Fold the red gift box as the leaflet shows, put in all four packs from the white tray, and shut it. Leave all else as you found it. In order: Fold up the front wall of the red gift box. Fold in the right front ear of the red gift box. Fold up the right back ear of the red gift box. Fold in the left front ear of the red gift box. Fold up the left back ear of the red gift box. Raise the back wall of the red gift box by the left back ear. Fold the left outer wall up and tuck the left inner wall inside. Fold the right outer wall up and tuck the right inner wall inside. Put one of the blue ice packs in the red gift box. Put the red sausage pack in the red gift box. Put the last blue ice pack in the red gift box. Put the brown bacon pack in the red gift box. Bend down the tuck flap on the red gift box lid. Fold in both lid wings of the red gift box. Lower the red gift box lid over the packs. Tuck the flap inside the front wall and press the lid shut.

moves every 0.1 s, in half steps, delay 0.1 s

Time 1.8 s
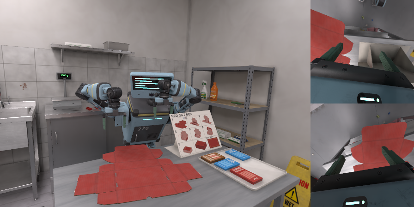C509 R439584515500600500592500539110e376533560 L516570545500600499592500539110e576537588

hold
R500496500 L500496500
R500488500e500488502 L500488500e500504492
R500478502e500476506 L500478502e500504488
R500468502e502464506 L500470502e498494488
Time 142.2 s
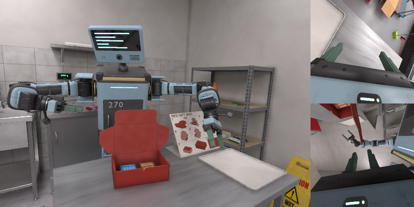C509 R416543453594520527472504596031e313528496 L573579439510579440437459435110e581521545

L469472465458528495500e507502520
L473468469458532493500e506506516
L477466475458534489500e506506518
L478466483458536485500e506508516
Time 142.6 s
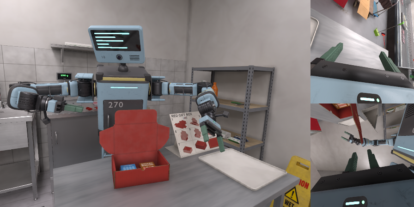C509 R416543453594520527472504596031e313528496 L567572431498558418423447465110e582522549

L472468491460538483500e507510520
L468466501460540483500e507510520
L462468513460542485500e506508518
L455470525462542485500
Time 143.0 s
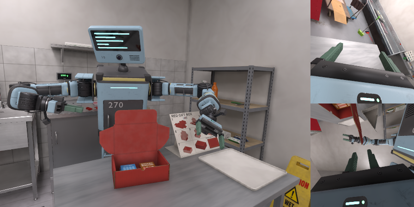C509 R416543453594520527472504596031e313529496 L561566431478533408412453504110e584524553

L451478535466544485500
L449486545468544487500
L449488553470544489500
L450494563472544489500
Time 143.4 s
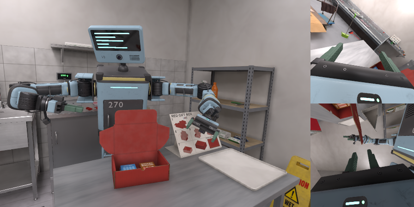C509 R416543453594520527472504596031e313528496 L550561439452514414415468542110e585525556

L452498569474544489500
L456502573478544491500
L460506577480544491500
L466508577482540494500
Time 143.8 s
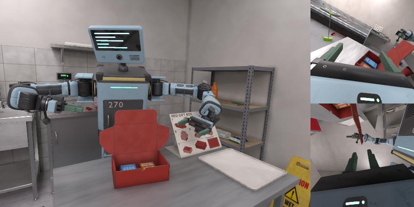C509 R416543453594520527472504596031e313528496 L540561454427505432432484572110e586527560

L470510577484538496500
L476508575486536498500e502498508
L480510570488534498500
L484510566490530498500
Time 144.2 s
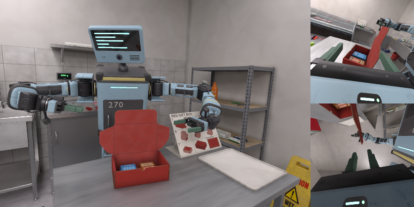C509 R416543453594520527472504596031e313528496 L534564470411502454454495589110e586528563

L488508560492526498500
L493506554494524500500
L495506546496522500500
L497506538496516500500
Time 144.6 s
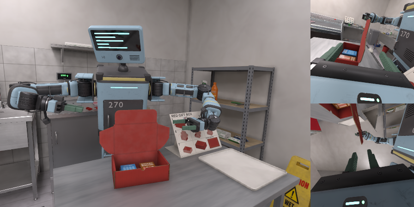C509 R416543453594520527472504596031e313529496 L532565483404500472472501596110e586528566

L497506528498512500500
L500504518498508500500
L500502510
L500500502500502500500
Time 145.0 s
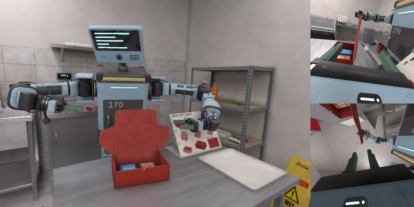C509 R416543453594520527472504596031e313529496 L532566488402500479479503598110e587529566

hold
hold
hold
R516504504
